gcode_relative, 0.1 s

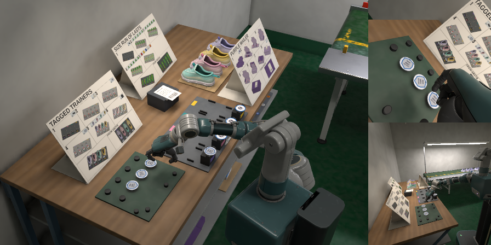R 573 -75 916, 3 -4 -100, 81 58 0, 35, tips 15 12 111, 15 81 112, 6 43 74, -10 40 66, -21 39 59. Base. Camera -296 718 2115, 52 -55 -65, -72 -69 0

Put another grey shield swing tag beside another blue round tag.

G91 G1 X8.0 Y20.6 Z-2.2 A0.3 B0.4 C1.0 S34.9
